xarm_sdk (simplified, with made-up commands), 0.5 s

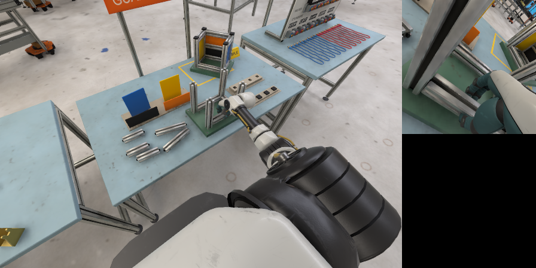R 488 -505 65, 3 -2 -100, 100 0 3, 22, tips 15 30 124, 23 67 125, 6 67 125, -10 43 55, -22 42 51. Base. Head -35 55. Camera 51 -48 766, 47 -33 -82, -57 -82 0
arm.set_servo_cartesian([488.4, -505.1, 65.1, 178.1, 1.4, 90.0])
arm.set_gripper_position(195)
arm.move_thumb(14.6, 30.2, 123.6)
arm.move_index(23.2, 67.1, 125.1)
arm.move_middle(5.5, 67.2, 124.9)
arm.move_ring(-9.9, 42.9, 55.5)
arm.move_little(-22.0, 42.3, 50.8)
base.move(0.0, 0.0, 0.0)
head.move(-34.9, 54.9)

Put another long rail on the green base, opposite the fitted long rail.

arm.set_servo_cartesian([488.6, -505.0, 46.4, 178.0, 1.5, 90.0])
arm.set_gripper_position(62)
arm.move_thumb(15.1, 44.9, 118.9)
arm.move_index(22.4, 58.6, 123.0)
arm.move_middle(5.4, 59.4, 122.0)
arm.move_ring(-10.0, 43.1, 55.2)
arm.move_little(-21.6, 42.3, 50.8)
base.move(0.0, 0.1, 0.0)
